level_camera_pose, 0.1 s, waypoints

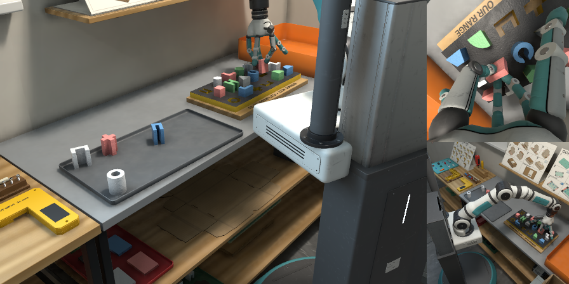R 175 533 1603, 8 98 -16, -78 16 60, 14, tips 0 -16 146, 105 -34 136, 9 12 146, -9 11 147, -109 -35 133. Base. Camera 1410, -1 48 88, 100 2 0
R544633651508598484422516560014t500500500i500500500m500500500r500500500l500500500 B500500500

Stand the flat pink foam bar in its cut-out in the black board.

R544634651507599485422515561000t500501499i502499498m499499499r501498499l499500499
